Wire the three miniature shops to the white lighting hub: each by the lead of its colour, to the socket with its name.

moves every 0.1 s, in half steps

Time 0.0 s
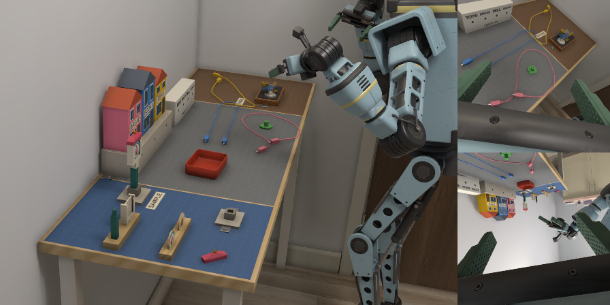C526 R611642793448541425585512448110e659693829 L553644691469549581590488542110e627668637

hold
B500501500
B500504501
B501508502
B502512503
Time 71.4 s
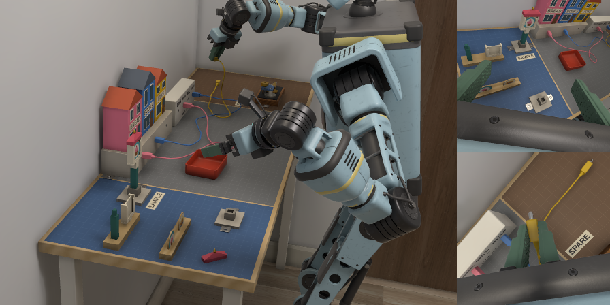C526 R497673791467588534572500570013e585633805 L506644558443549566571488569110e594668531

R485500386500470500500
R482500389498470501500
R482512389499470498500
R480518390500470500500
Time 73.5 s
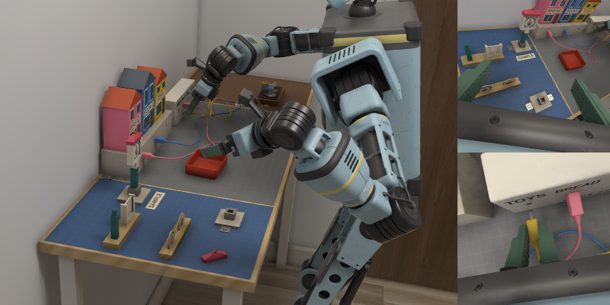C526 R480701735454588510522500598013e557650787 L506644558443549566571488569110e594668531

R490498506
R488500503
R486500503501500502500
R484498504
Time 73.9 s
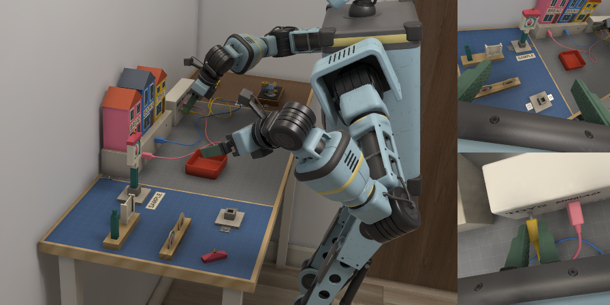C526 R477701736454588510522500598013e557650786 L506644558443549566571488569110e594668531

R478500504e489492494
R471498507501502504500
R468498511502502506500
R466496511503500507500
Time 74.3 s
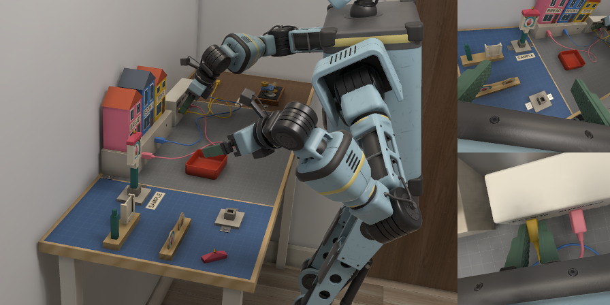C526 R475701736454588510521500598013e555649785 L507644558443549566571488569110e594668531

R464496512
R466496512
R481498507500502506500
R495498504500502504500
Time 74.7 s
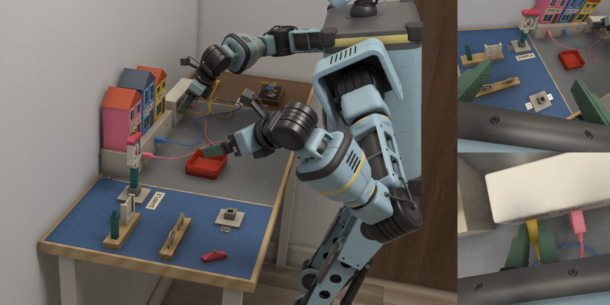C526 R475701736454588510521499598013e555649784 L507644558443549566571488569110e594668531

R497498503499502503500
hold
hold
R494498502501502502500
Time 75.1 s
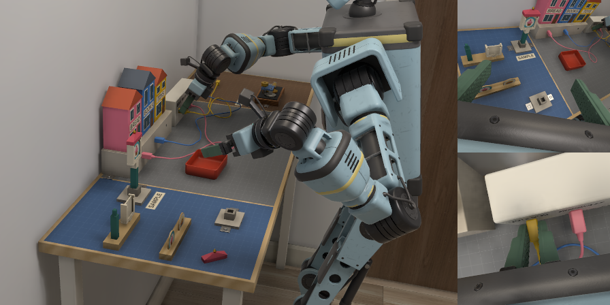C526 R475701736454588510521500598013e555649785 L506644558443549566571488569110e594668531

R494498502501502502514
hold
hold
hold
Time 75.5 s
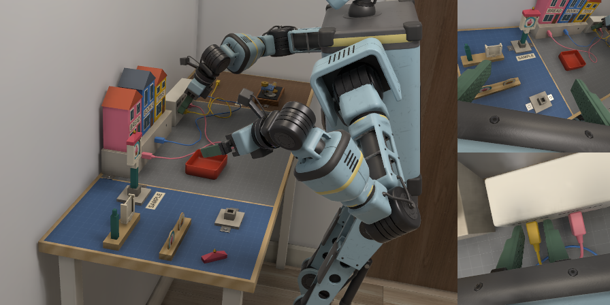C526 R474701737453588511522500598027e555649785 L506644558443549566571488569110e594668531

R502498499
R508482499
R514462503
R520442513500506500500
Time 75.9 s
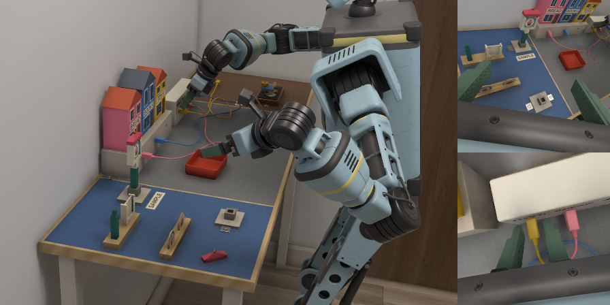C526 R476695737453588511522500597027e556648786 L506644558443549566571488569110e594668531

R528430528500514500500
R531428546500524500500e522462528
R533434562499532498500e524462529
R530444574497536499500e528470528
